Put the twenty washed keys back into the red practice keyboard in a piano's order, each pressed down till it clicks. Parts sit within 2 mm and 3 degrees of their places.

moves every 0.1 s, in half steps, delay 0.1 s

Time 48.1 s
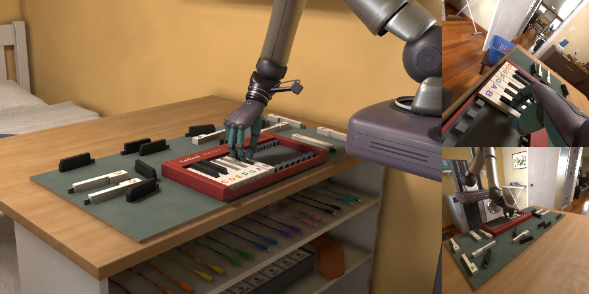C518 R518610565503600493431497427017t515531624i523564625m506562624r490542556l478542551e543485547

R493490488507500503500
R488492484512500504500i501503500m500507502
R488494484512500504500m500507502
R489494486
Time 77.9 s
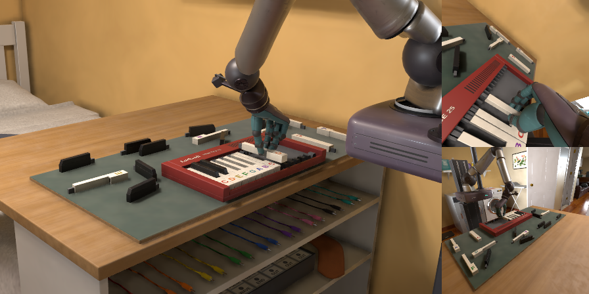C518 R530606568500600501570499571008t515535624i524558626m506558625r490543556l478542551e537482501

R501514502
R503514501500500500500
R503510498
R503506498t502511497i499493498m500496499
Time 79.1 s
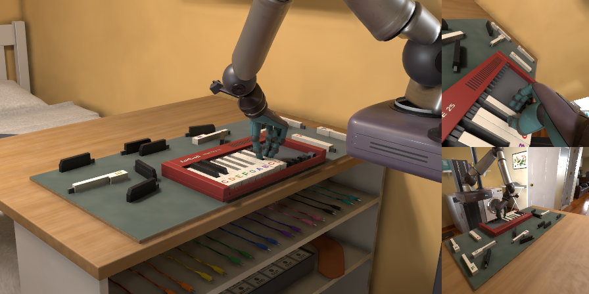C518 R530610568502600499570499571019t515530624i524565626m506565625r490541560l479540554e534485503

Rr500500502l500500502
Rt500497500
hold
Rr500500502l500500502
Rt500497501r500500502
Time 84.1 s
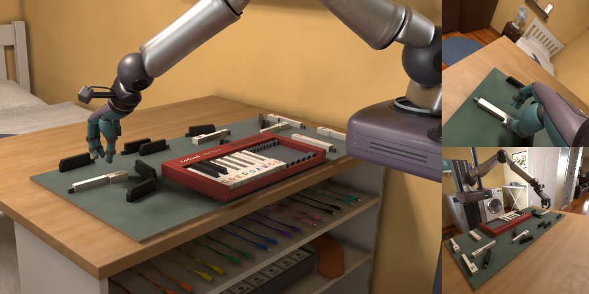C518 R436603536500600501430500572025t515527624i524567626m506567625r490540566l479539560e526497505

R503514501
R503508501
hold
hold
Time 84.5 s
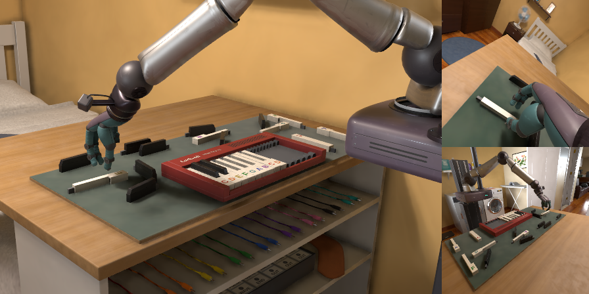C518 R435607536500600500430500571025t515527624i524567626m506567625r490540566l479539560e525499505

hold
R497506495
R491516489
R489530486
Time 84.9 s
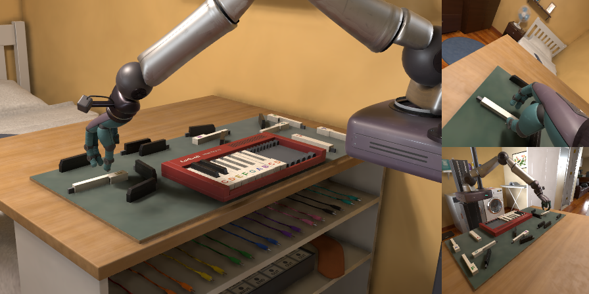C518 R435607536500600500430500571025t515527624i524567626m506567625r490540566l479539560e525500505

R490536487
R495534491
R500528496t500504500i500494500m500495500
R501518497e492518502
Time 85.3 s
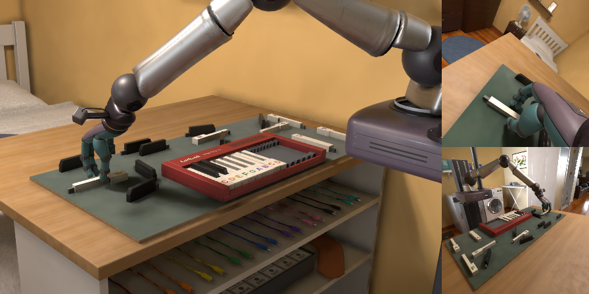C518 R433613534500600500430500571025t515527624i524567626m506567625r490540566l479539560e523505504

R502512499t500504500i500494500m500495500e496512505
Rt500504500i500493500m500495500
Ri500494500m500495500
Rt500504500i500493499m500495500
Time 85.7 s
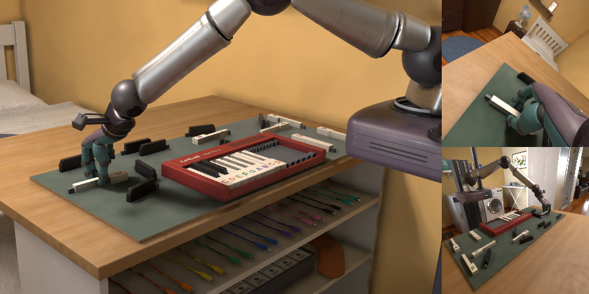C518 R433616534500600500430500571012t515532624i524559626m506560625r490540566l479539560e522507504

Rt500499500i499499499m500495500
Rm500497500
Rt500506498i499496499m500498499
Rt501513497i499493499m499497498r500500497l500500498
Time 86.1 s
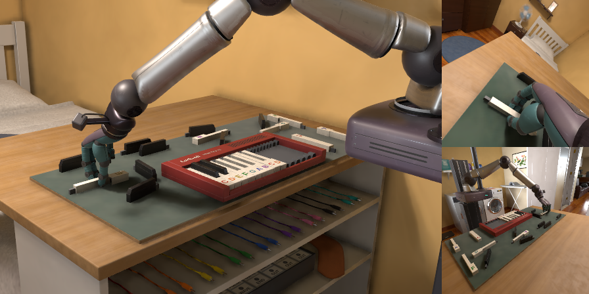C518 R433616534500600500430500571011t515530625i524557625m507556626r490540566l479539560e522507504

Rt501516496i499491498m499496497l501500497
Rm499495497r500500497
Ri498491497m500494497r500500497l501501497
R503492501r500500497
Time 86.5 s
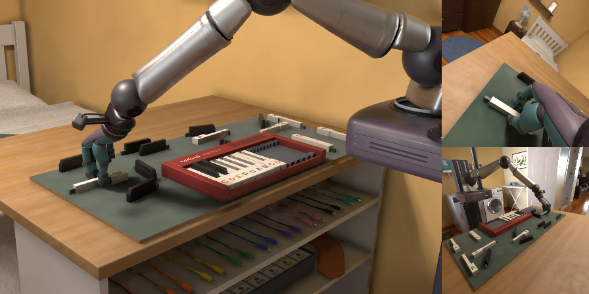C518 R433616534500600500430500571008t515533625i524556626m506557625r490540563l479539557e522507504

R503482501r500500497l500500498
R503458501r500500497l500500498
R505426501
R517412506501506502500t502514496r500501497l500501498
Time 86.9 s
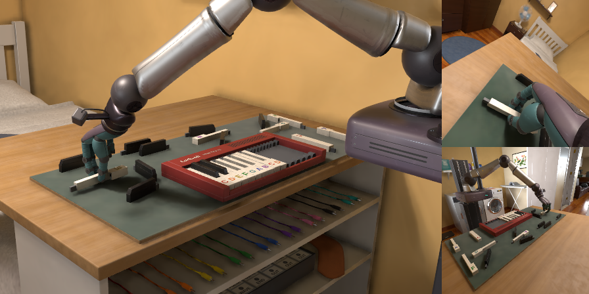C518 R433612534500600500430500571008t515533625i524555626m506557625r490540559l479540554e523505505

R535418512500514500500
R564444522500528500500
R593470535500540500500r499501499l500501499
R621488547500552500500
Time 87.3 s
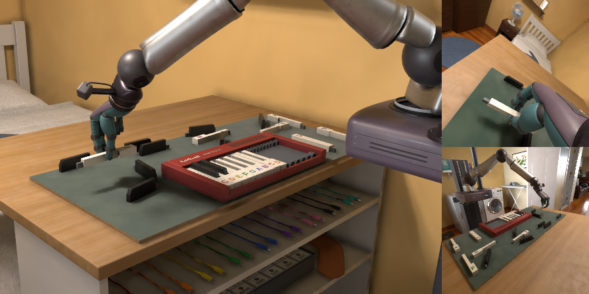C518 R439600536500600500437500578008t515533625i524555626m506557625r491541557l479541552e528495503

R639494554500560500500
R649496558500564500500t503514496r500501499e531460470
R653498560500566500500
R654498559499568498500
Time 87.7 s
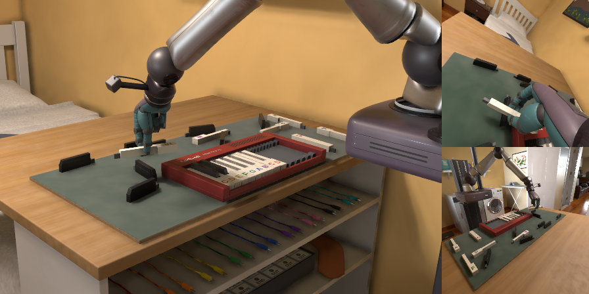C518 R462599545499600500467500594008t515533625i524555626m506557625r490542556l478542552e534487497

R654500559501568497500
R654498559501568497500
R655500561502568499500
R657500560500568500500
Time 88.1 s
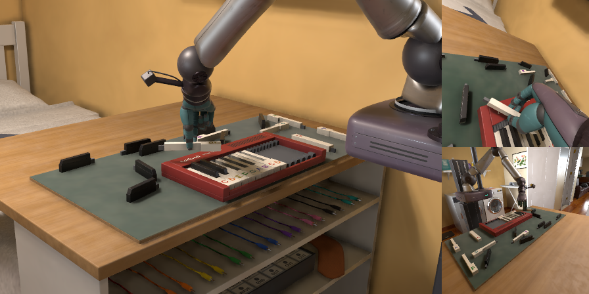C518 R487599555499600500506500600008t515533625i524555626m506557625r490542556l478542551e538482494

R656500558500568500500i498491496m499495498r500501500l500500499
R651498559499566498500e511482533
R645498556499562498500e507484540
R630500550499556498500
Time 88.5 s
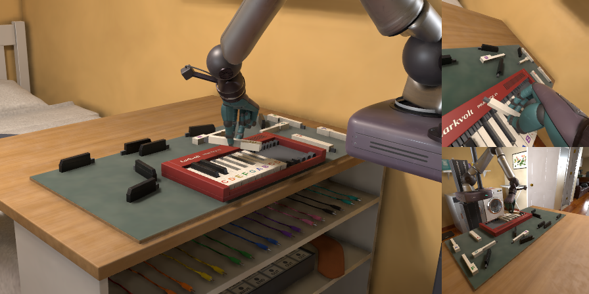C518 R513599565499600500543500590008t515533625i524555626m506557625r490543556l478542551e540478497

R613502542499548498500
R586510530502536499500
R557520522500526500500
R535526512
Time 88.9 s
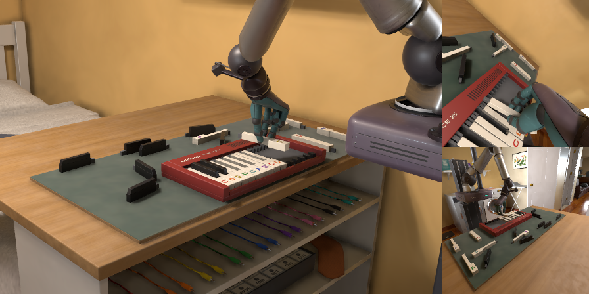C518 R531600572500600500565500576008t515533625i524555626m506557625r490543556l478542551e541477503

R517530506499508498500
R508526502
R503518501
R503510501
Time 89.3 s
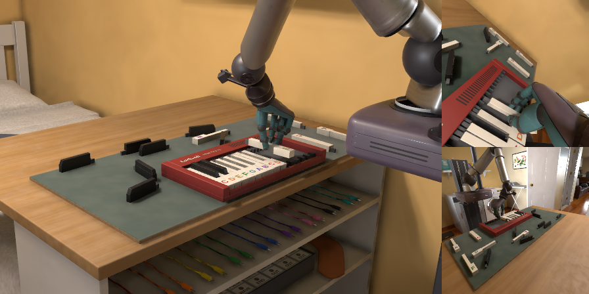C518 R533605573500600500569500572008t515533625i524555626m506557625r490543556l478542551e537480505

hold
hold
hold
R502500503499504503500t503514496i497490496m500495498
R503500505499508505500
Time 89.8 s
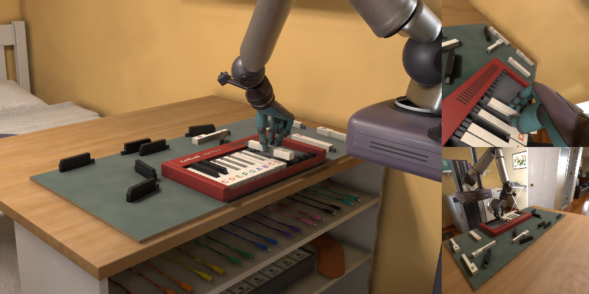C518 R533606573500600500569500572008t515533625i524555626m506557625r490543556l478542551e536481505

R501500506499510505500
R503500505498508504500
R502502503496506500500
R502506503492502495500
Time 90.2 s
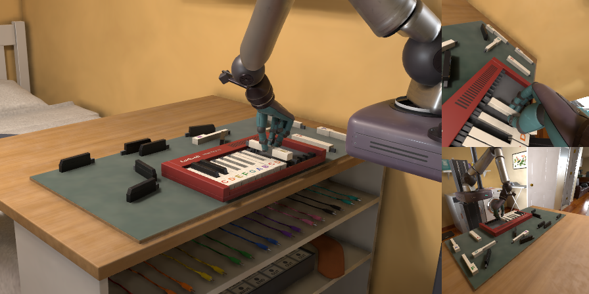C518 R533606574498600499573502569008t515533625i523555626m506556625r490543556l478542551e536481507

R499510503491500493500
R499512503493500492500
R501512502
R503512501499500498500
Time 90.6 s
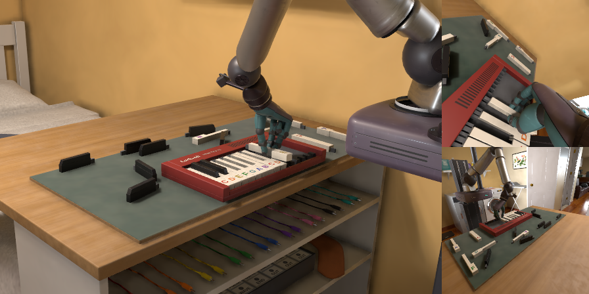C518 R533608574501600495573503568008t515533625i523555626m506556625r490543556l478542551e535482510

R503510501501500502500
Rt502511497i499492497m500497499
Rt501504499i500497499m500499500
Rt500499500i500501500m500501500
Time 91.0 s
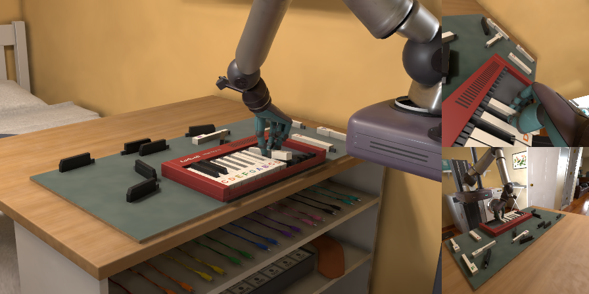C518 R533609574501600495573503568009t515532625i524556626m506557625r490543556l478542551e534484511

Rt500497500i500503500m500503500
Rt500495500i500505500m500505500
Rt500495500i500510500m500507500r500498503l500499503
Rt500497500i500507500m500505500r500499503
R502500499t500497500i500503500r500498506l501498506
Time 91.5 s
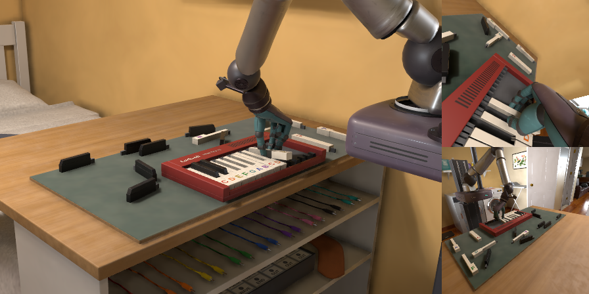C518 R533610575501600495573503568017t515529624i524561626m506562625r490543557l478541551e534484511

R502500499l501499503
hold
Rr500500502l500500502
Rt500496501r500500502
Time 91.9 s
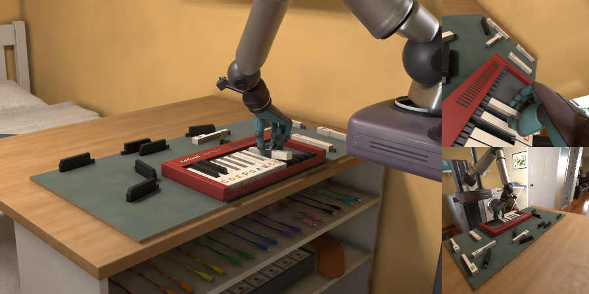C518 R533610574501600495573503568020t515529624i524564626m506564625r490541563l478539557e534484511

Rr500500502
Rr500500502l500500502
hold
Rt500496501
Rr500499501l501500501
Rt500495501
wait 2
R500500500498498497500
R500498500494498494500t499494501
R497498499489496490500
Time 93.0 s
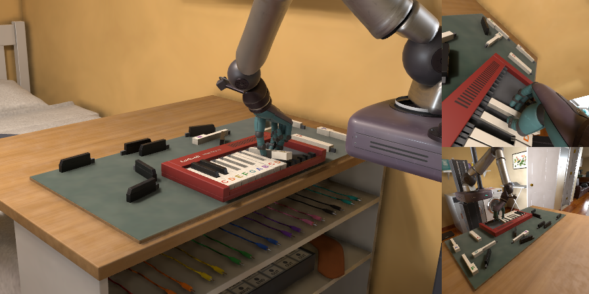C518 R533610574502600495573503568020t515529624i524564626m506564625r490540566l479539560e534484511

R497498499487496489500
R495498499487494489500
R496498498488496491500t499493501
hold
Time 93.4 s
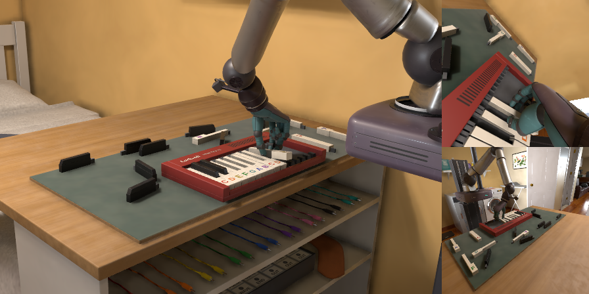C518 R533609575507599489572503569020t515529624i524564626m506564625r490540566l479539560e534484514

R499500498496498498500
Rt499492501
R501500497t499500501i500493500m500495500
Rt500502501
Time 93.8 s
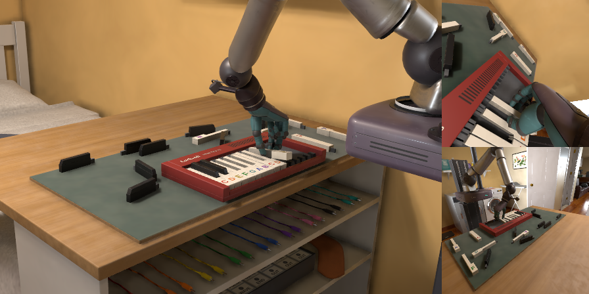C518 R532609574510598485571503570019t515530624i524564626m506564625r490540566l479539560e534484516

Rt500503501i500493500m500495500
Rt500504500i500492499m500494500
Rt500500499i500497499m500495500
Rt500502499i499496498m500499499
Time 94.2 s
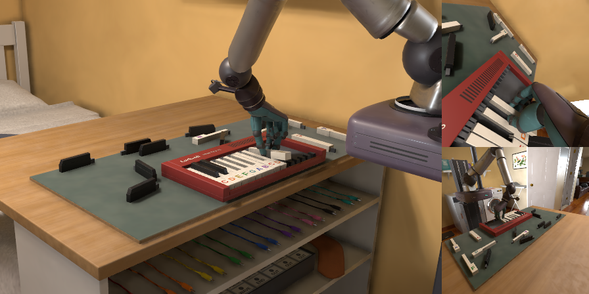C518 R532609574510598485571503570010t515533625i524558627m506559626r490540566l479539560e534484516

Rt500508498i499495498m500499498r500500499l500500499
Rt501514497i498493498m500497498r500500497l500500497
Rt501516496i498491498m500495498
Ri498491497r500500497l501500497
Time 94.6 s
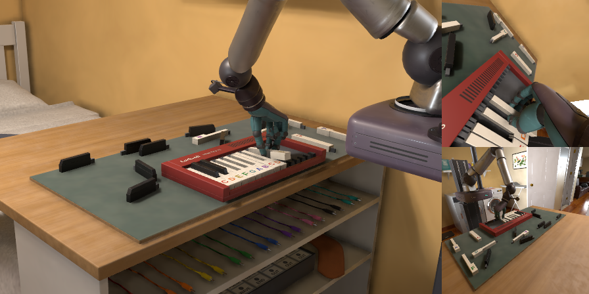C518 R532609574510598485571503570009t515534625i524557626m506558625r490540565l479539559e534484516

Rt501514495i498490496m499494497r500500497l501501498
Rr500500497l501501498
Rr500500497l500500498
hold
Ri498491497m500495498r500500497l500500498
hold
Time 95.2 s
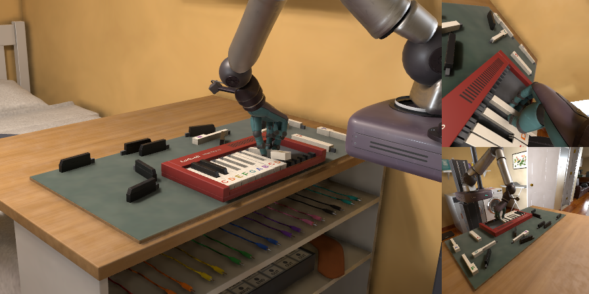C518 R532609574510598485571503570008t515534624i524557626m506557625r491540559l479540554e534484516

hold
R503498501502498499500r499501499l500501498
R503496501504494500500
R505496501505492501500
R505496501505490504500r500501499l500501499
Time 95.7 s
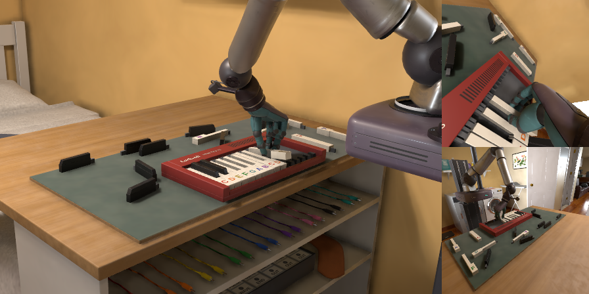C518 R532609574511599487570502572008t515534624i524557626m506557625r490540557l479541551e534484515

R506498499507494508500
R504500500511496510500
R506504499513498513500r500502499
R505506497513500513500
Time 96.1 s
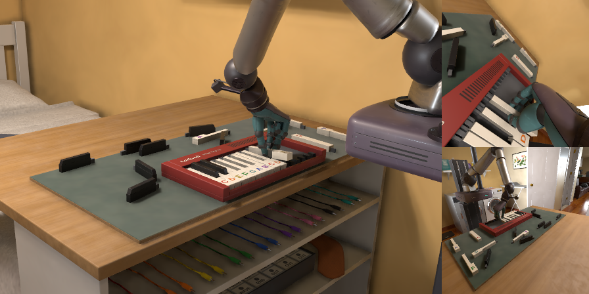C518 R533609574507599492567501574008t515534624i524557626m506557625r490541556l478542551e534484512

R507506496512500512500
R505504497512500512500t501510497i499493498m500496498
Rt500503499i500498499m500499499
Rt500499500i500501500m500501500r500499500
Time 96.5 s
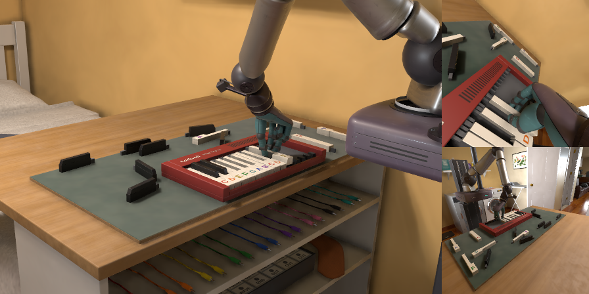C518 R533610574500600499567501574009t515534624i524558626m506558625r490543556l478542551e534484507

R503500501t500497500i499503500m500503500
Rt500495500i500505500m500505500
Rt500494500i500508499m500506500r500500503l500498504
Ri500505499m500504500r500499504l500499503
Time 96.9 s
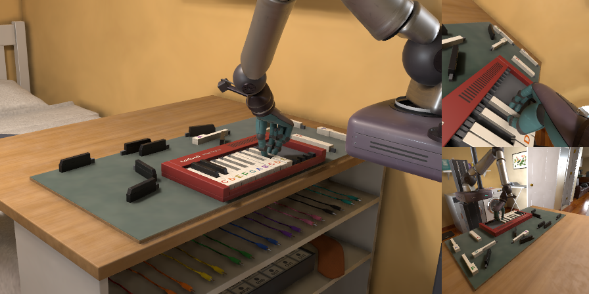C518 R533610574499600500567501574015t515532624i524562626m506562625r490542556l478542551e534485506

Rt500494500i500502499r500499507l501498506
Rt500494501i500499500l500499503
Rt500493501r500499504l500500502
Rr500500502l500500502
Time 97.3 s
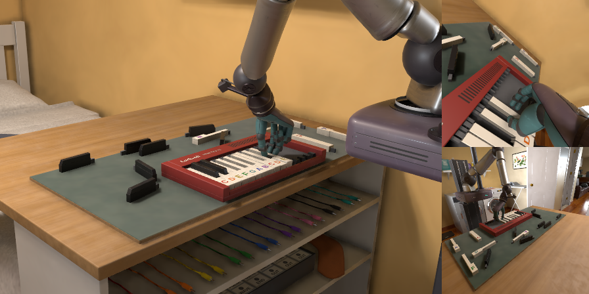C518 R533610574499600500567501574019t515531623i524565625m506564625r490541563l478539556e534485506

Rr500500502
Rt499492501r500500502
Rl500500502
Rt499492502
R501492497t499491502l501500501
R501480497
R498474497t500501501i500495500m500496500
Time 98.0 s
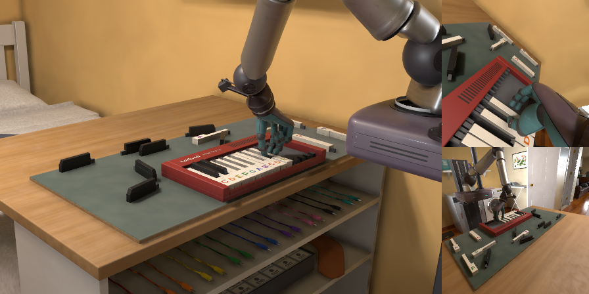C518 R533610575499600500567501574020t515530624i524564625m506564625r490540566l478539559e534485506

R492476495500502500500t500504500e515480502
R490484494500504500500t500507500i500494500m500496501
R487492494t500507499i500494500m500495500
R490500494499504498500t500506500i500494500m500495500
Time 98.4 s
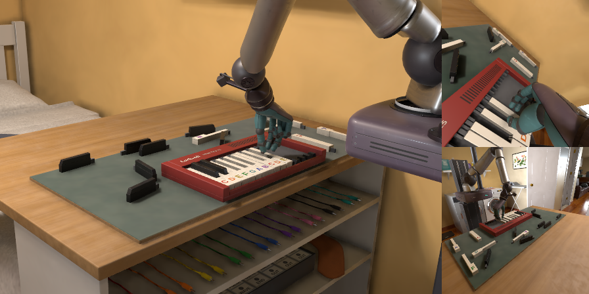C518 R532607574499600500568501574014t515531625i524559626m506561625r490540566l479539559e536482506

R494506494t500505500i500494500m500494500
R499512498t500505500i500495500m500495500
R503520501t500505500m500495500
R504526502t500505500m500496500
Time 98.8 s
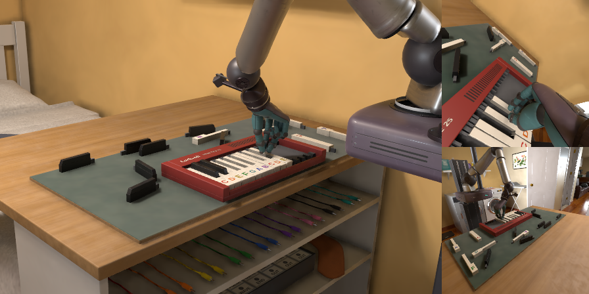C518 R530607573500600500569500572001t515538625i524553626m506554626r490540566l479539559e535483506

R507528503t500505499i499497499m500497499
R505530501t501510496i499497498m500496498r500500497l500500498
Rt501505498i500501500m500499500
R502528496t501506498i500501500r500500497l500500497
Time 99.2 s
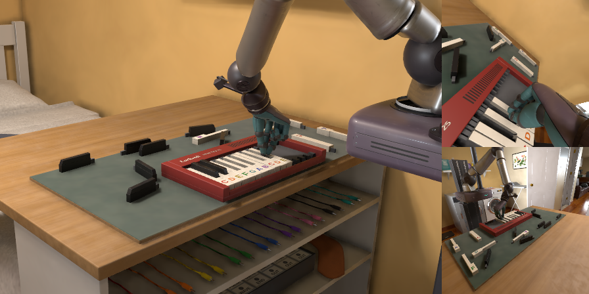C518 R531609574500600500569500572000t514540625i523547624m506549624r490540565l479539559e534484507

Rt502508498r500501498
Rt502514495i500499500m500498499r500501497l500500498
Rt502515495l500500498
R500522493t502510497m500500501r499500497l500501498
R500506493t502510497i500501501m500499500r499501498
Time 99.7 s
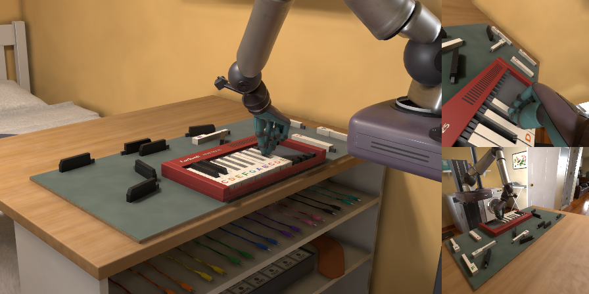C518 R531609574500600501569500572000t514540625i523545623m506547623r490541561l479540555e534485507

R500486493
R501460495t502505498i501504501m500503500r500500501l501500501
R504436500500500500500t501495499i501510501m500510501r500500502l500500502
R504434502t500489500i502514501m501513501r501497504l501498504
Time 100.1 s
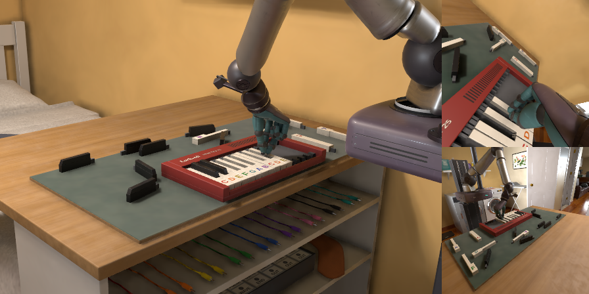C518 R531607573500600500569500572000t515541624i523549625m507550624r490542559l478540554e536483506

R504452500t500488501i500510500m500513501r500498504
R502474499i499509500l501499503
Rr500500502
Rt500499500i500503500
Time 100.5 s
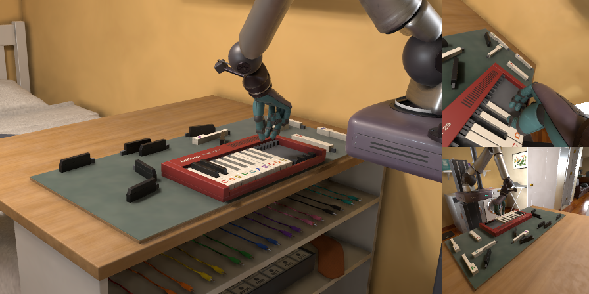C518 R531598573500600500569500572018t515530625i524562625m507564625r490539564l479539558e541476505

Rr500501501l500500501
Rr500501501
hold
B500495500
B500483500
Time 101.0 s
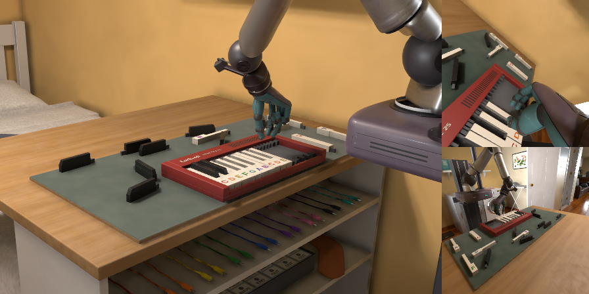C518 R531598574500600500569500572021t515529625i524565625m506565625r490540566l479539560e541476505

B499469500
B499460500
B499463500
B500476500
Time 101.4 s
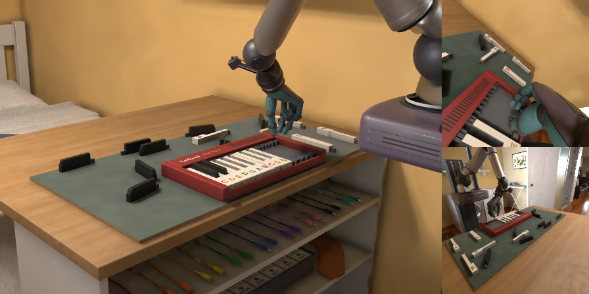C518 R541598584500600500569500572021t515529625i524565625m506565625r490540566l479539560e550476513

hold
hold
hold
hold
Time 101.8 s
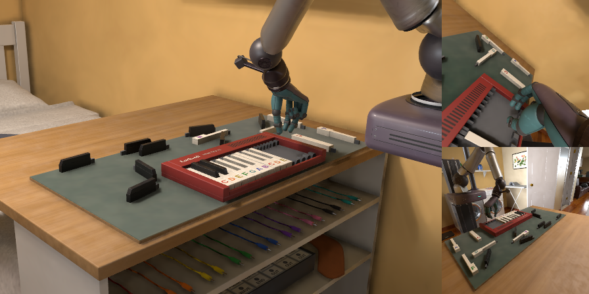C518 R543598586500600500569500572021t515529625i524565625m506565625r490540566l479539560e554476517

hold
hold
hold
hold
R503498505
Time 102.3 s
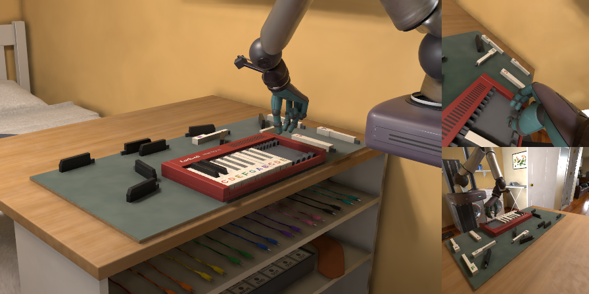C518 R543598586500600500569500572021t515529625i524565625m506565625r490540566l479539560e554476517

R506498515
R512500539
R519500568500502500500
R527500603
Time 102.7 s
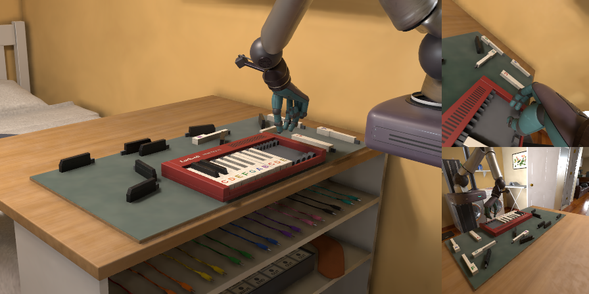C518 R544598590500600500569500572021t515529625i524565625m506565625r490540566l479539560e553476519

R531500630500504500500
R538502650
R539502659501504502500
R541502662
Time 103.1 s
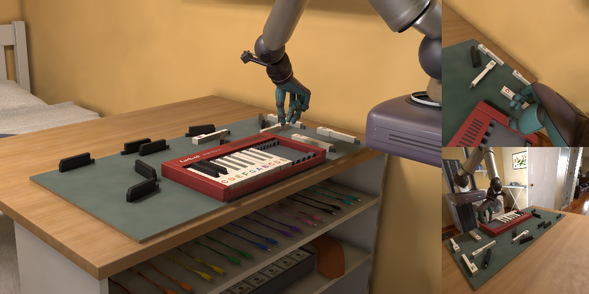C518 R549598612500600499570500571021t515529625i524565625m506565625r490540566l479539560e551480532

R542502664501504502500
R542502664502504499500
R542500664502504499500e523544621
R540500653
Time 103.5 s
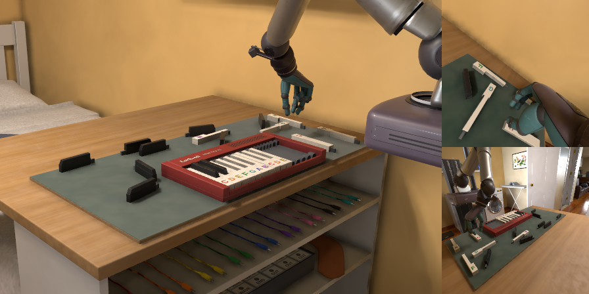C518 R555599639500600499572500569021t515529625i524565625m506565625r490540566l479539560e551486552

R537500641501502502500
R529500611501502502500
R522500580
R513502546
